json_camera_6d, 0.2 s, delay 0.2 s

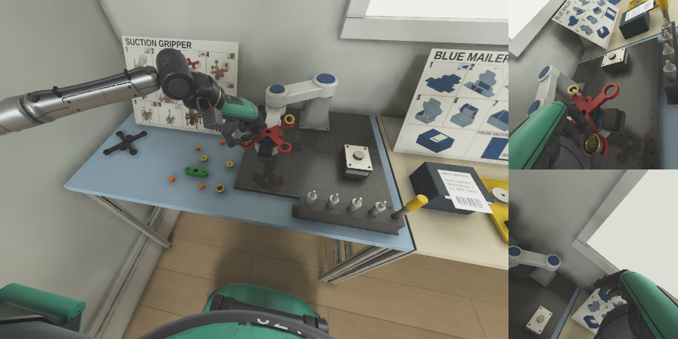R 289 -245 154, 3 60 80, 19 -79 59, 96, tips 15 -12 123, 21 106 124, 4 106 125, -13 107 122, -28 104 102. L -21 -70 476, 3 58 82, -88 41 -26, 12, tips 18 -28 106, 17 -65 108, 6 -45 63, -10 -43 56, -22 -41 51. Base. Head 11 45. Camera 481, -3 -60 -80
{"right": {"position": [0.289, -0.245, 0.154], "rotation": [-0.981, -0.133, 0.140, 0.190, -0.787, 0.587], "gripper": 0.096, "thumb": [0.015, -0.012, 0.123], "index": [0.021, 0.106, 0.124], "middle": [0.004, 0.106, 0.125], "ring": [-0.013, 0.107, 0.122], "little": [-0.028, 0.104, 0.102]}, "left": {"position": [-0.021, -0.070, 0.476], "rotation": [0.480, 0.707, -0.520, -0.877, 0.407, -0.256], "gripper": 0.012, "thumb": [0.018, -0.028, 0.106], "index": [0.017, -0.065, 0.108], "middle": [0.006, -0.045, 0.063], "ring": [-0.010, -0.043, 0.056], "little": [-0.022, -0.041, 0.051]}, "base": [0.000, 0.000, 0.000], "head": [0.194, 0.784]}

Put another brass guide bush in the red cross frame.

{"right": {"position": [0.289, -0.245, 0.154], "rotation": [-0.981, -0.133, 0.140, 0.190, -0.787, 0.587], "gripper": 0.096, "thumb": [0.015, -0.012, 0.123], "index": [0.021, 0.106, 0.124], "middle": [0.004, 0.106, 0.125], "ring": [-0.013, 0.107, 0.122], "little": [-0.028, 0.104, 0.102]}, "left": {"position": [-0.021, -0.069, 0.476], "rotation": [0.480, 0.707, -0.520, -0.877, 0.407, -0.256], "gripper": 0.012, "thumb": [0.018, -0.027, 0.106], "index": [0.017, -0.065, 0.108], "middle": [0.006, -0.045, 0.063], "ring": [-0.010, -0.043, 0.056], "little": [-0.021, -0.041, 0.051]}, "base": [0.000, 0.000, 0.000], "head": [0.194, 0.784]}
